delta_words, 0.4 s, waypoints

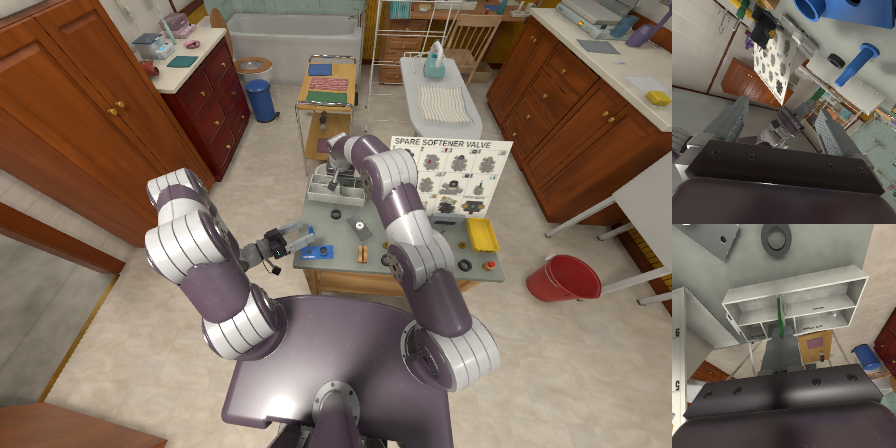R 23 640 606, 5 94 33, -99 0 15, 3. L -105 642 376, 85 7 52, -50 43 75, 94. Base. Camera 772, 0 85 53, 100 0 0

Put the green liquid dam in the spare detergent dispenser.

R left 2 down 8 away 5 tipaway 1 close 3 L near 1 tipaway 0 B500500500
